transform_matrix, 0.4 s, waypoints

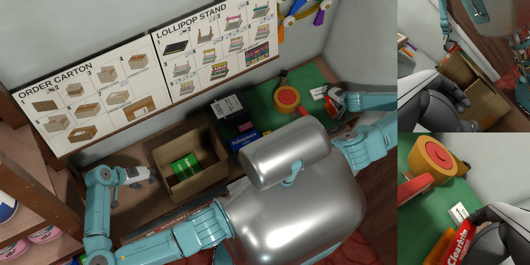R 331 -497 60, -5 -17 -98, 100 -5 -4, 96, tips 15 -19 120, 21 111 122, 4 110 125. L 335 337 212, 0 -7 -100, -3 100 -7, 24, tips 15 -27 124, 21 -66 125, 4 -66 125. Base. Camera -220 329 1648, 40 -16 -90, -46 -89 -5
right matrix: 0.038 0.998 -0.048 0.331 0.984 -0.046 -0.170 -0.497 -0.172 -0.041 -0.984 0.060; gripper: 0.096; thumb: 0.015 -0.019 0.120; index: 0.021 0.111 0.122; middle: 0.004 0.110 0.125
left matrix: -1.000 -0.028 -0.001 0.335 -0.028 0.997 -0.068 0.337 0.003 -0.068 -0.998 0.212; gripper: 0.024; thumb: 0.015 -0.027 0.124; index: 0.021 -0.066 0.125; middle: 0.004 -0.066 0.125
base: 0.000 0.000 0.000

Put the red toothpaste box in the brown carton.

right matrix: 0.038 0.998 -0.048 0.330 0.984 -0.046 -0.170 -0.496 -0.172 -0.041 -0.984 0.041; thumb: 0.016 0.009 0.127; index: 0.021 0.095 0.127; middle: 0.004 0.099 0.126
left middle: 0.004 -0.067 0.125
